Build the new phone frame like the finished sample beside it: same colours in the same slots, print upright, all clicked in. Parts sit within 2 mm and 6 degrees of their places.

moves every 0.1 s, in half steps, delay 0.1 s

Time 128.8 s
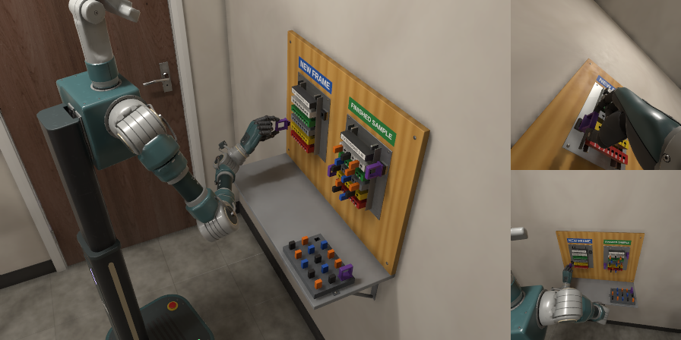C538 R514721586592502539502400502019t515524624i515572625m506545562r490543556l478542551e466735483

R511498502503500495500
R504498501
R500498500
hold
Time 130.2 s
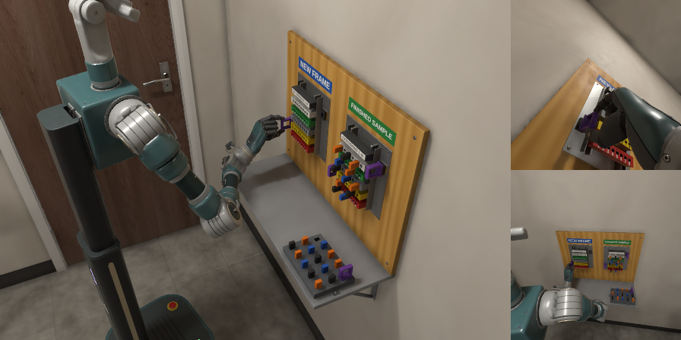C538 R518721587592498538498400500019t515524624i515572625m506545562r490543556l478542551e469733486

R505498503
R505498503
R505498505
hold
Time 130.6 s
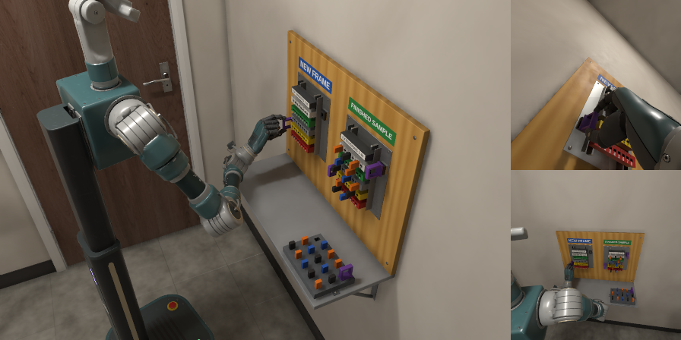C538 R520721588592498538498400500019t515524624i515572625m506545562r490543556l478542551e469733487

hold
hold
R500500502
R505500503t501512497i501488497
Rt500504499i500496499
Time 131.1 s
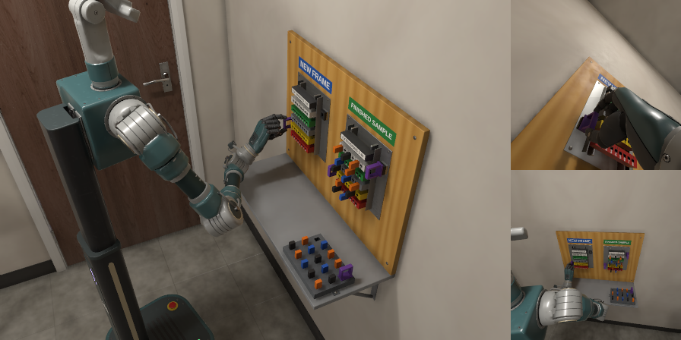C538 R521721588592498538498400500019t515524624i515572625m506545562r490543556l478542551e469733487

Rt500499500i500501500
Rt500499500i500501500
Rt500498500i500502500
Rt500498500i500502500
